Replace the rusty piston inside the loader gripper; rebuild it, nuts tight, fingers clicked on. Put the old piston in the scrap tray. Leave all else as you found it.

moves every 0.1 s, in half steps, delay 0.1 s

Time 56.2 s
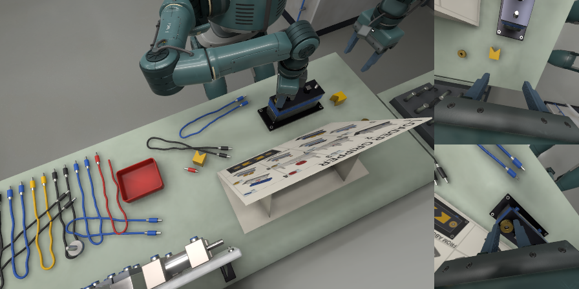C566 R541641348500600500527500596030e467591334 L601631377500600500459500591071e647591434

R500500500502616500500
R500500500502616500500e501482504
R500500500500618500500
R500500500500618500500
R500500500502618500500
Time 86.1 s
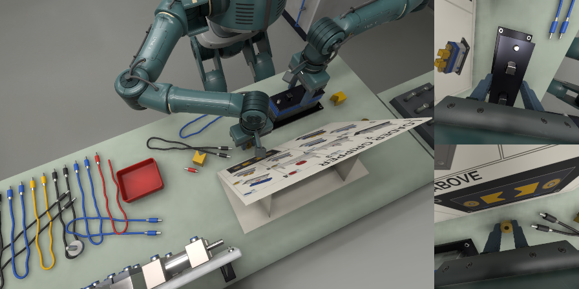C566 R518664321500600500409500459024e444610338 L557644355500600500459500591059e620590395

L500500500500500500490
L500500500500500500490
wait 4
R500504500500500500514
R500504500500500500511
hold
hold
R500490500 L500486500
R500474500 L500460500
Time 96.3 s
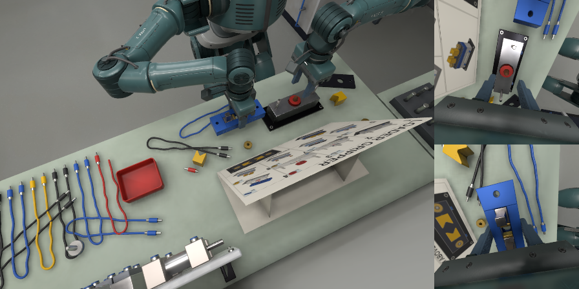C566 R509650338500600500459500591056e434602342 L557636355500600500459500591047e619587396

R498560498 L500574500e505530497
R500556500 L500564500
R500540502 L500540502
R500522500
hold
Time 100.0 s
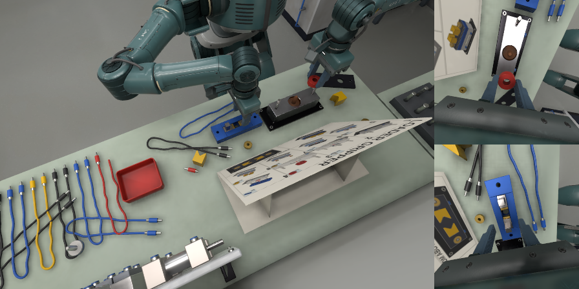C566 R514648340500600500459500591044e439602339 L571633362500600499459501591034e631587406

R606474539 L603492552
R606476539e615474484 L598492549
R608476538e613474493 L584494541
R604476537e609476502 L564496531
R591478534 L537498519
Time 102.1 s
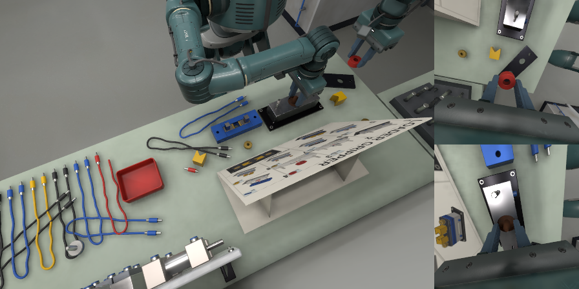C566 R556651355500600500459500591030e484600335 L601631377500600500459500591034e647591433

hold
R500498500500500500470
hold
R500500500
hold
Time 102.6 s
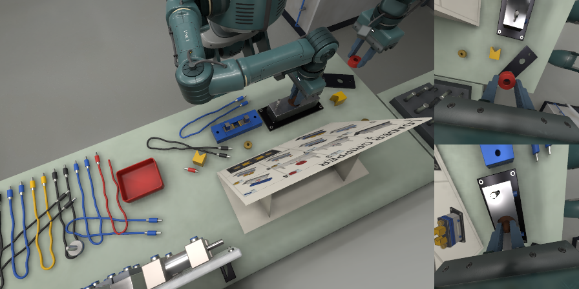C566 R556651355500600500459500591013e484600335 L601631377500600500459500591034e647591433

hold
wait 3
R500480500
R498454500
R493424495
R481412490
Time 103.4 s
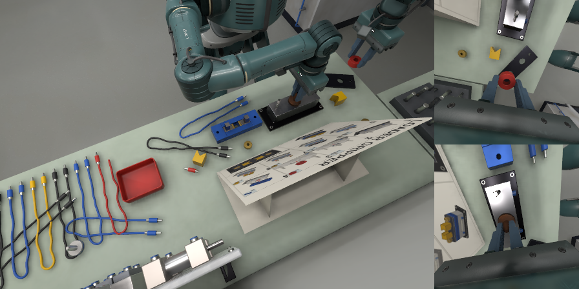C566 R556645355500600500459500591012e484598335 L601631377500600500459500591034e647591433

R454424475
R425450463
R404478453
R399494448
R399506448
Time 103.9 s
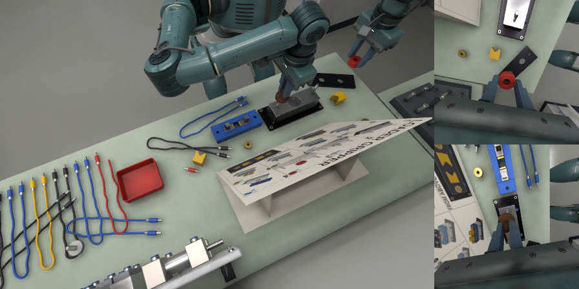C566 R540631346501600500459500591012e469592334 L601631377500600500459500591034e647591433

R399510448498500502500
R399512450e400514521
R401514449e402510529
R399514448500500500500
R401514447
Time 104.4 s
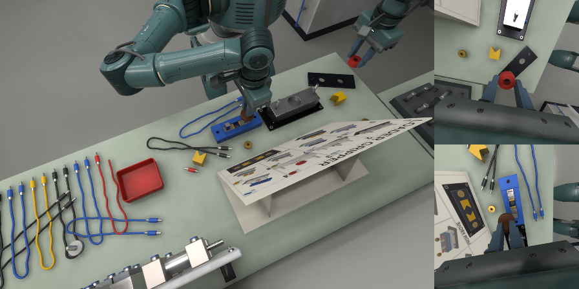C566 R513634333500600500459500591012e443596338 L601631377500600500459500591034e647591433

R399514448
R401514449
R399512448
R401514449
R401514449
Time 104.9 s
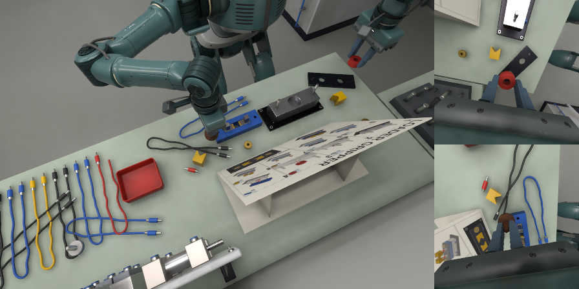C566 R487637319501600501459500591012e422601349 L601631377500600500459500591034e647591433

R401514449
R401512447
R399514448
R401514449
R401514449498500500500
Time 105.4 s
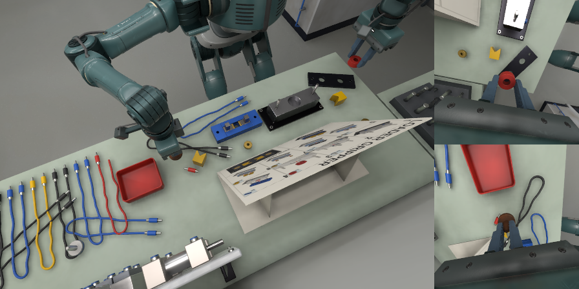C566 R458642305500600501459499591012e411603360 L601631377500600500459500591034e647591433

R401512447
R403514449e496498509
R420512458e498496502
R442510469e502496500
R468506482
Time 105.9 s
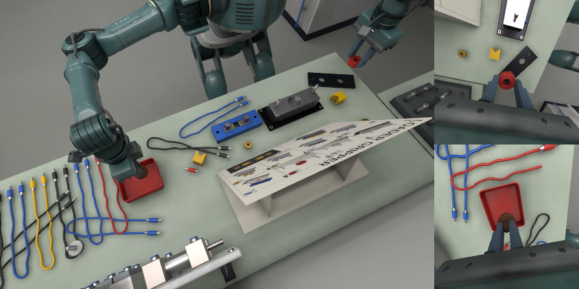C566 R438645294501600501459500591012e409603363 L601631377500600500459500591034e647591433

hold
hold
hold
hold
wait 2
R502522500
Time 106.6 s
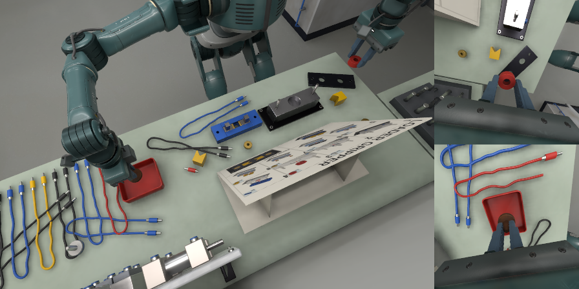C566 R435645293500600500459500591012e409603362 L601631377500600500459500591034e647591433

R502546498
R500560498
R500556498
R500542500
R500526500
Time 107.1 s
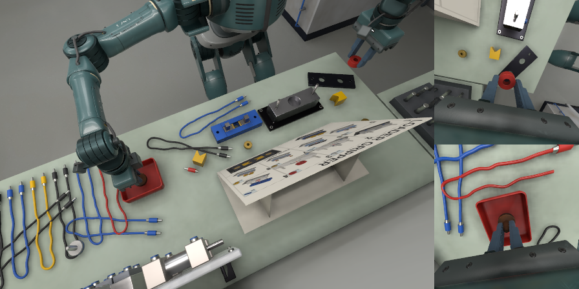C566 R435657292500600500459500591012e409605363 L601631377500600500459500591034e647591433

hold
R500504500
hold
hold
R500504500500500500518
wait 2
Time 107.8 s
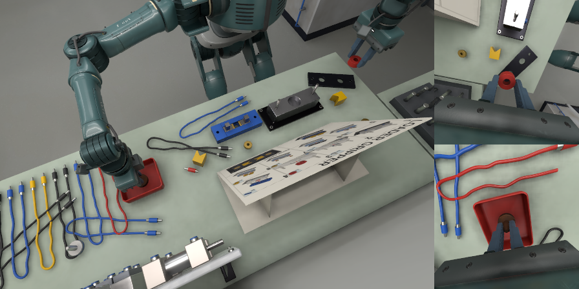C566 R435659293500600500459500591018e408606363 L601631377500600500459500591034e647591433

R500500500
R500486500
R500464500
R504444497500494500500
R513440495500482500500
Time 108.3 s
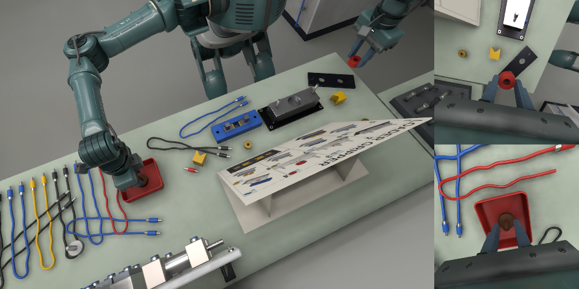C566 R435656293500600500459500591030e408605363 L601631377500600500459500591034e647591433

R523452491500472500500
R527470490500466500500
R528482488500462500500
R528488488500462500500
R530490488500462500500
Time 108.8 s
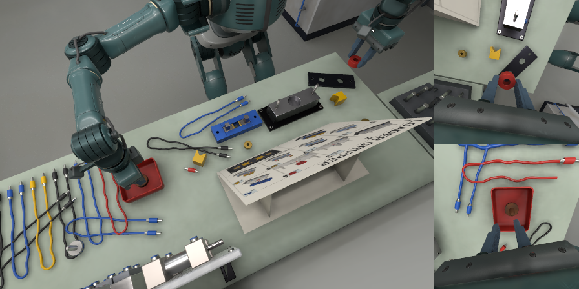C566 R440646290500600500438500579030e412603359 L601631377500600500459500591034e647591433

R530490489498462502500
R530490489498462500500
R528488488500462500500
R528490488500462500500e519490484
R530490488500462500500
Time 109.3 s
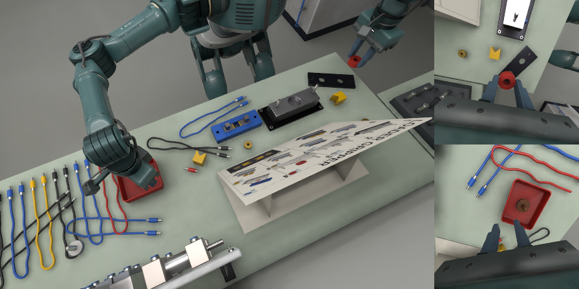C566 R448643287500600500415500553030e417603354 L601631377500600500459500591034e647591433

R529490490500462500500
R528490488500462500500
R528490488498462500500
R530488488498462500500
R529490490500464500500
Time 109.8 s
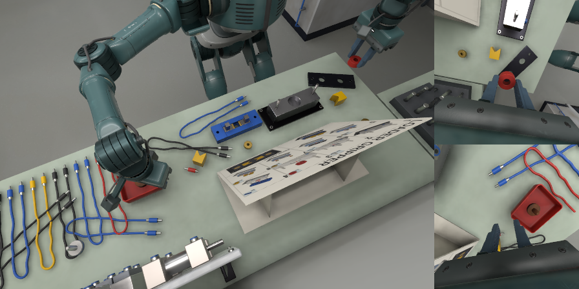C566 R456640284500600500402500521030e422601350 L601631377500600500459500591034e647591433

R529490490500466500500
R521492492500474500500
R511496496500486500500
hold
hold
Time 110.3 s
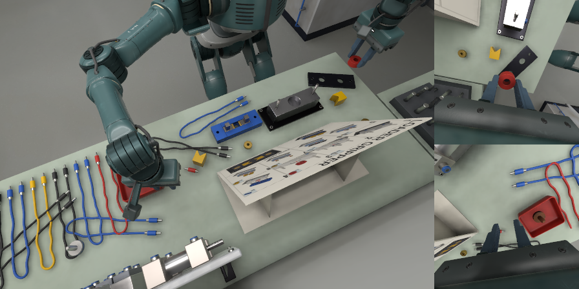C566 R461638282500600500400500495030e427600346 L601631377500600500459500591034e647591433

hold
B500498500
B500494500
B500489500
B501485500
B501481500
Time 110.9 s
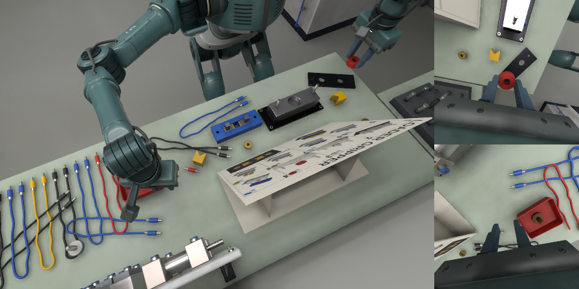C566 R459638281500600500400500496030e425600346 L599631376500600500459500591034e645591433

B502478500
B502474500
B502471501
B502468501
B502466500
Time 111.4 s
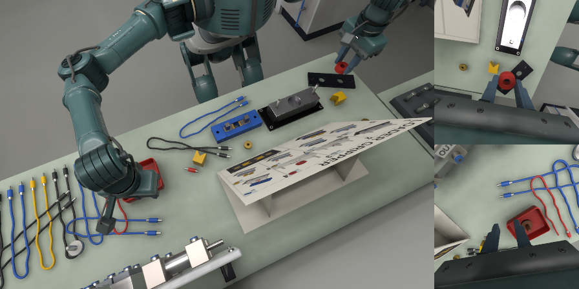C566 R449638275500600500400500496030e414600340 L588631371500600500459500591034e635591427

B502464500
B503462500
B503461501
B503460500
B503460500
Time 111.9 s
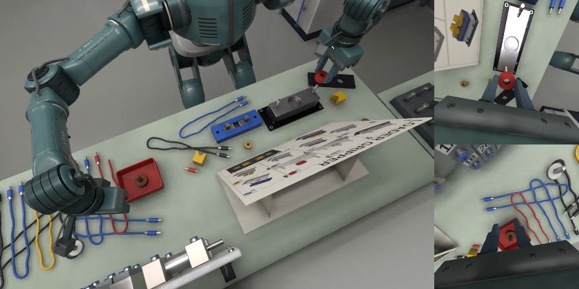C566 R430638265500600500400500495030e393600329 L570631361500600500459500591034e614591417

B503460500
B502461501
B502463501
B502465500
B503467500
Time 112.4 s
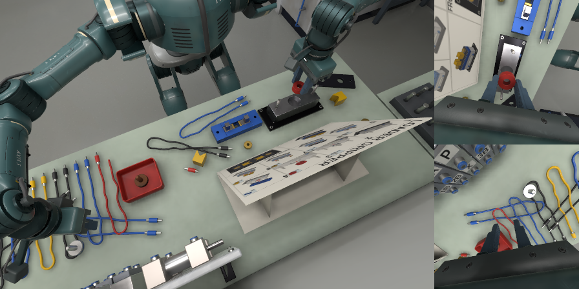C566 R414638257500600500400500495030e379600321 L553631353500600500459500591034e600591409

B502469500
B502472500
B502475500
B502479500
B501483501
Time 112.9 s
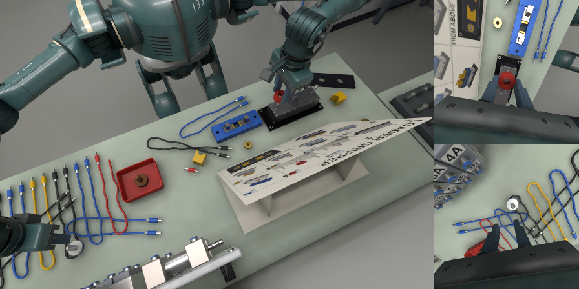C566 R400638250500600500400500495030e365600314 L539631345500600500459500591034e586591402

B500488500
B500492500
B501496500
hold
hold
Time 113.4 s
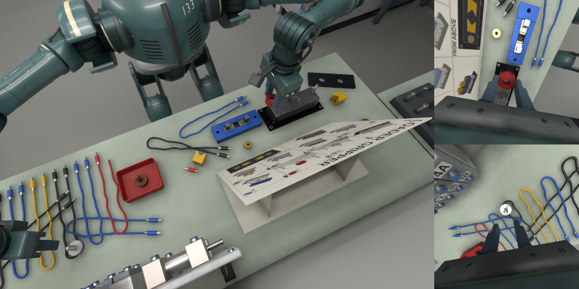C566 R395638247500600500400500495030e360600311 L534631343500600500459500591034e581591399

hold
hold
hold
R502520498
R502538498
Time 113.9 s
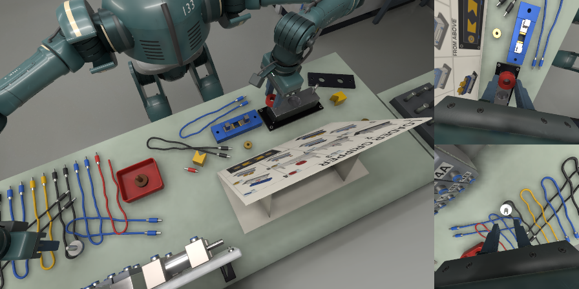C566 R395638247500600500400500495030e360600311 L534631343500600500459500591034e581591399

R501550496
R502546498
R502530498
hold
R500500500
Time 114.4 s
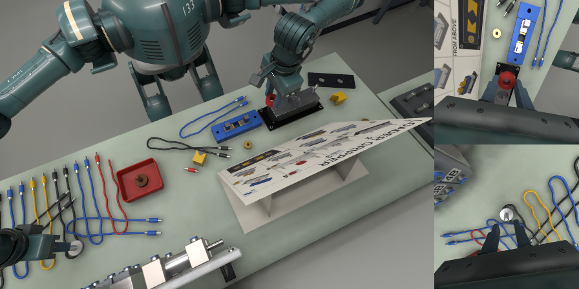C566 R396648246500600500400500495030e360604311 L534631343500600500459500591034e581591399

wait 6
R502500500
hold
hold
hold
R500522498
R502546498
R500558498
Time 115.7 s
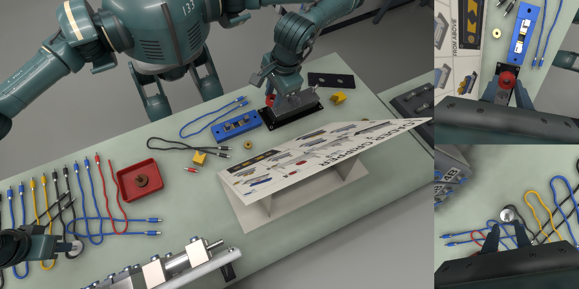C566 R396651246500600500400500495030e360604311 L534631343500600500459500591034e581591399

R500552498
R500534500
hold
hold
R500498500498500500470
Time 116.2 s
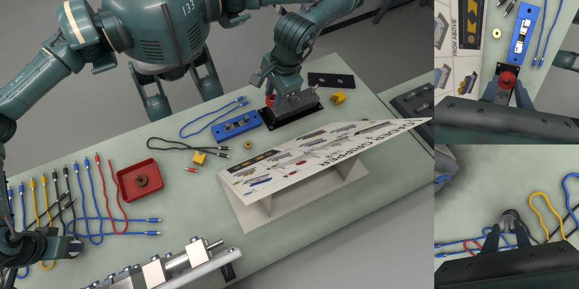C566 R396660246500600500400500495030e360607311 L534631343500600500459500591034e581591399

hold
hold
hold
hold
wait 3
R500480500
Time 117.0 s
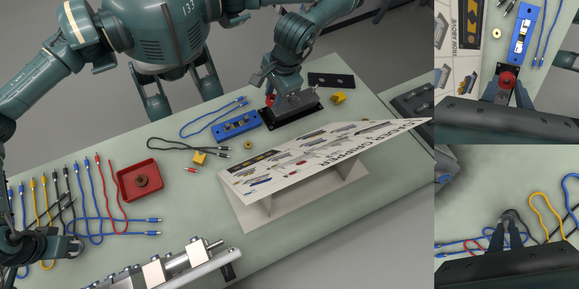C566 R396660246500600500400500495012e359607312 L534631343500600500459500591034e581591399

R500460500
R500440500
R503434504
R520436518502510500500
R542448536502522500500
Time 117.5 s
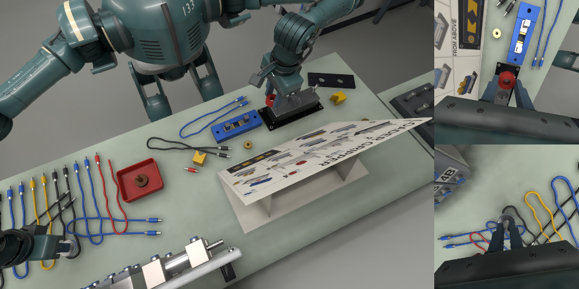C566 R396649246500600499400500495012e360604311 L534631343500600500459500591034e581591399

R560468551500532500500
R570488559500536500500
R572498562502538500500
R574500562502540500500e509498494
R574498562502540500500e511494494
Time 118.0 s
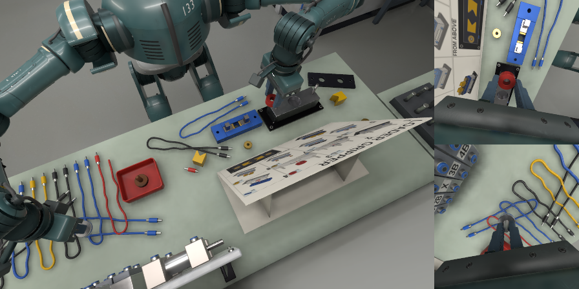C566 R411642258500600499402500522012e360603311 L534631343500600500459500591034e581591399

R574498562502540500500
R574498562502540500500
R575498564502540500500
R573498564502540498500
R572498562500540498500
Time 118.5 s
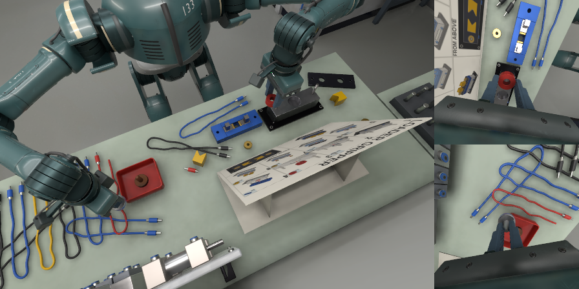C566 R431641274499600500416499555012e365602308 L534631343500600500459500591034e581591399

R574498562500540500500
R574498562502540500500
R572498562502538500500e553488481
R572498560502538500500
R567498555500536500500
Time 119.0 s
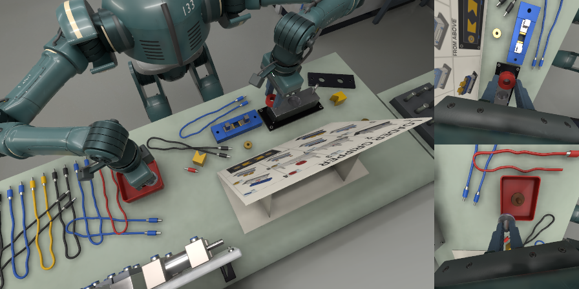C566 R450641291500600500440500580012e377601303 L534631343500600500459500591034e581591399

R555498546500530498500
R532500528500518498500
hold
hold
hold
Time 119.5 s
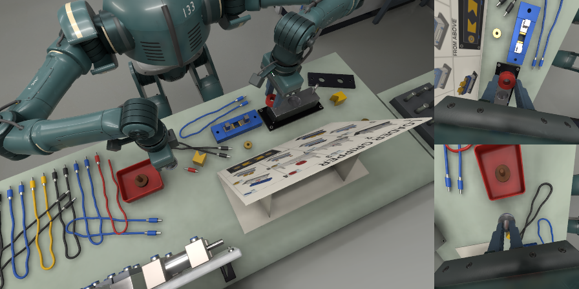C566 R461641300500600500459500591012e387599300 L534631343500600500459500591034e581592399

R500498500
hold
B500502500
R500500500 B500506500
B499511500
B499515500
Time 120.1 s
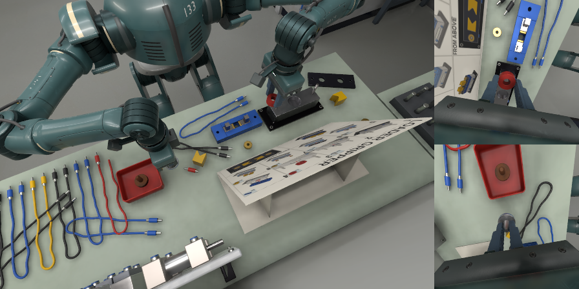C566 R462641300500600500458500591012e388599300 L536631343500600500459500591034e581592399

B499519500
B498523500
B498527500
B498530500
B498532500
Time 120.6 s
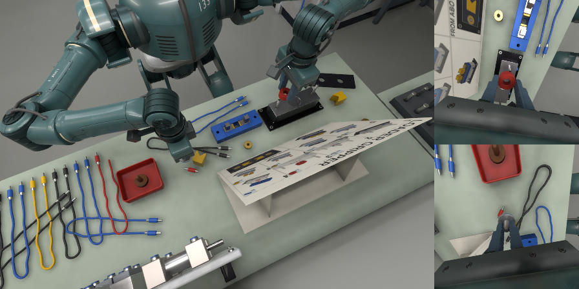C566 R474641307500600500458500591012e400599307 L547631349500600500459500591034e593592406

B497535500
B497537500
B497538500
B498539500
B498540500
